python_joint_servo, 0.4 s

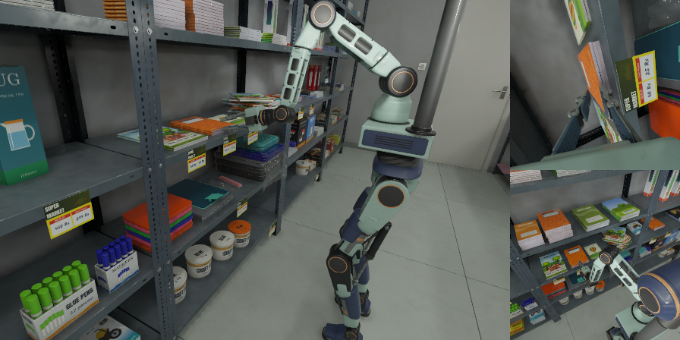R joints -22 52 8 118 30 -68 80, 647 197 983, 96 1 -28, -28 1 -96, 24. Torso joints 429. Base. Camera -39 1193 1263, 44 -82 -38, -87 -49 5
arm.servo_j([-0.389, 0.909, 0.136, 2.063, 0.517, -1.186, 1.393])
arm.gripper.move(0.024)
torso.move(0.429)
base.move(0.000, 0.000, 0.000)

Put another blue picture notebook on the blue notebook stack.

arm.servo_j([-0.369, 0.857, 0.126, 2.179, 0.486, -1.262, 1.436])
arm.gripper.move(0.000)
